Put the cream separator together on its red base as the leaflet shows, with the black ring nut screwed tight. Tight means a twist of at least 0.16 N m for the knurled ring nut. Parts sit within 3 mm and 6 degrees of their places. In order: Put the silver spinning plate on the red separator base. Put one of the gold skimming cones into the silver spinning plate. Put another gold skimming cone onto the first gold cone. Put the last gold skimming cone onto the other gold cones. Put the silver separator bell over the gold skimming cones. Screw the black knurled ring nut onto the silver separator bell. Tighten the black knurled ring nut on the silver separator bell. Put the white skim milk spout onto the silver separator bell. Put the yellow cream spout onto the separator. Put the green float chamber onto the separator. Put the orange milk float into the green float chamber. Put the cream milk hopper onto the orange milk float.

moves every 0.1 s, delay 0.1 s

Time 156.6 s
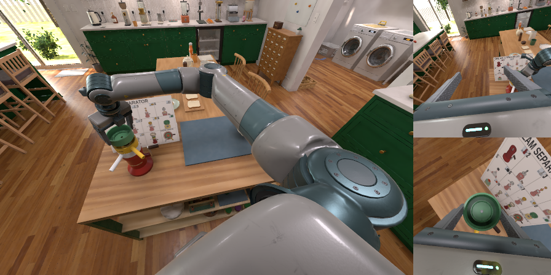C549 R406617356468593518552501586101e509559369 L363529289469547583594503534128e348550178 E464548

R501513499
R501516499
R502515500
R502509500
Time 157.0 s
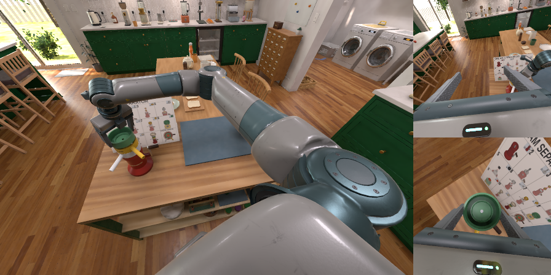C549 R406620356468593518552500586101e509561368 L363529289469547583594503534128e348550178 E464548

hold
hold
hold
R501500500500500500515
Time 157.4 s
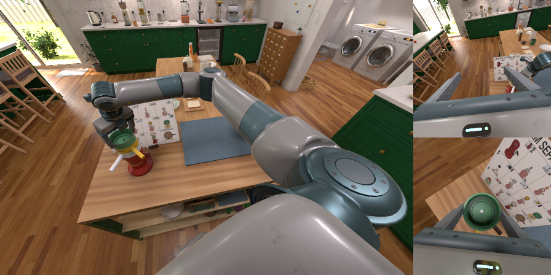C549 R406622356468593519551500586101e509562368 L363529289469547583594503534128e348550178 E464548

hold
hold
hold
R502493499
R502483499
